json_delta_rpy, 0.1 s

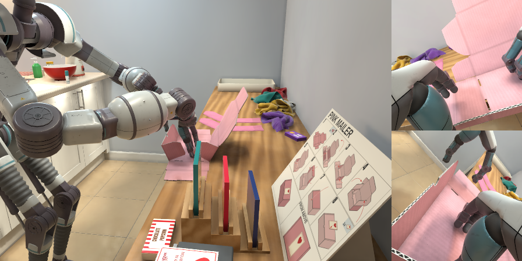R 740 10 24, 22 5 -97, -10 100 3, 71, tips 20 12 153, 30 103 155, 6 104 154. L 642 217 54, 21 -13 -97, -95 -25 -17, 97, tips 21 1 153, 30 -117 155, 6 -117 154. Base. Camera 935 -1097 476, -15 94 -32, 99 16 -1

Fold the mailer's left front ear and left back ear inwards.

{"right": {"grip": 0.58}, "left": {"position": {"x": 7.0, "y": 1.9, "z": -0.3}, "rotation": {"roll": 0.0, "pitch": -0.1, "yaw": 1.0}}}
